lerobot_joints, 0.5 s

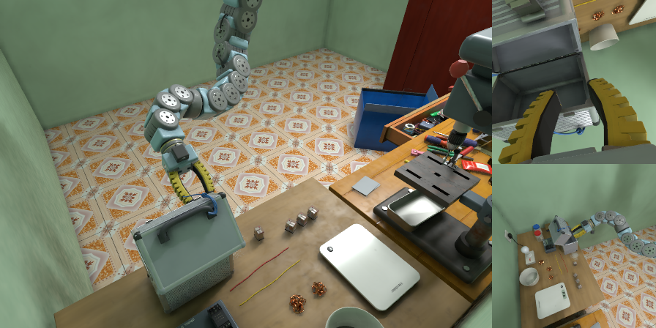R joints 89 9 -22 21 23 -31 -66, 590 -498 225, 91 -5 -41, 5 100 0, 38. Torso joints 292. Base. Camera 1074 -712 768, -62 45 -65, 60 80 -1
{"j1.pos": 89.5, "j2.pos": 9.1, "j3.pos": -21.8, "j4.pos": 21.2, "j5.pos": 22.9, "j6.pos": -31.1, "j7.pos": -65.7, "grip.pos": 41, "t1.pos": 291.6, "forward.pos": 0.0, "left.pos": 0.0, "turn_left.pos": 0.0}

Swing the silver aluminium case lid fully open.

{"j1.pos": 87.5, "j2.pos": 7.5, "j3.pos": -21.4, "j4.pos": 22.3, "j5.pos": 25.7, "j6.pos": -30.8, "j7.pos": -67.4, "grip.pos": 40, "t1.pos": 292.4, "forward.pos": 0.0, "left.pos": 0.0, "turn_left.pos": 0.0}
